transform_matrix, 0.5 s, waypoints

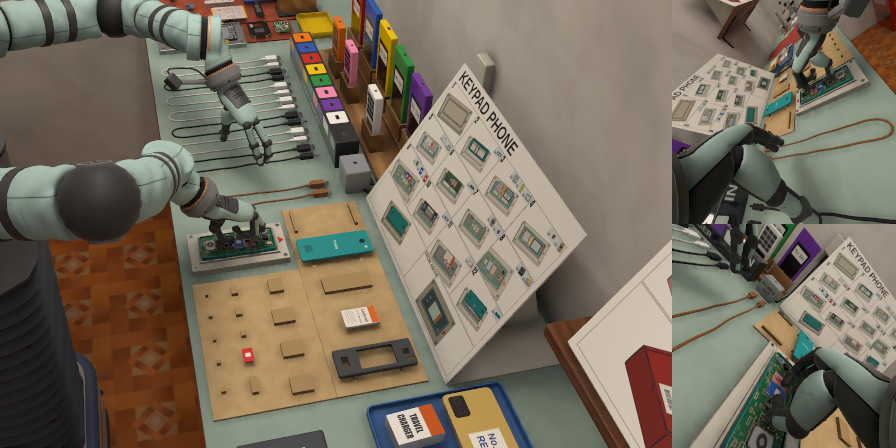R 544 -155 21, 4 0 -100, 99 -9 4, 6, tips 15 26 91, 15 52 92, 5 37 60. L 583 37 70, 0 0 -100, -57 82 0, 81, tips 13 10 103, 18 -89 104, 3 -90 105. Base. Camera 431 -1106 922, 21 71 -67, 97 -25 4
right matrix: 0.093 0.995 0.044 0.544 0.996 -0.093 -0.004 -0.155 0.000 0.044 -0.999 0.021; gripper: 0.006; thumb: 0.015 0.026 0.091; index: 0.015 0.052 0.092; middle: 0.005 0.037 0.060
left matrix: -0.823 -0.569 0.001 0.583 -0.569 0.823 0.000 0.037 -0.001 0.000 -1.000 0.070; gripper: 0.081; thumb: 0.013 0.010 0.103; index: 0.018 -0.089 0.104; middle: 0.003 -0.090 0.105
base: 0.000 0.000 0.000

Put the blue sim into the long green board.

right matrix: 0.102 0.994 0.038 0.544 0.995 -0.102 -0.002 -0.159 0.002 0.038 -0.999 0.035; index: 0.014 0.052 0.091; middle: 0.005 0.037 0.061
left matrix: -0.819 -0.574 0.004 0.583 -0.574 0.819 -0.001 0.036 -0.002 -0.003 -1.000 0.071
base: -0.001 0.000 0.000
